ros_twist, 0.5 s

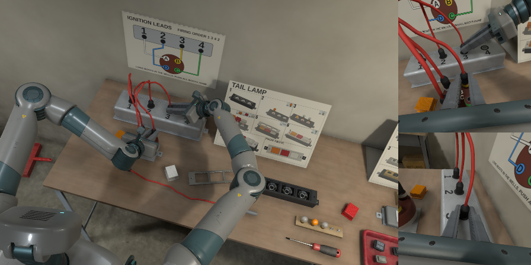R 818 -54 105, 22 80 -55, 96 -26 0, 21. L 656 -27 128, 83 -8 -55, -9 -100 0, 17. Base. Camera -49 -296 1221, 57 7 -82, 25 -96 9

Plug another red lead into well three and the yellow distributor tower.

right_twist: {linear: {x: -0.002, y: 0.001, z: 0.002}, angular: {x: 0.00, y: 0.01, z: 0.00}}
right_gripper: {position: 0.031}
left_twist: {linear: {x: -0.002, y: 0.000, z: 0.002}, angular: {x: 0.00, y: 0.01, z: 0.00}}
left_gripper: {position: 0.032}
cmd_vel: {linear: {x: 0.000, y: 0.000}, angular: {z: 0.000}}
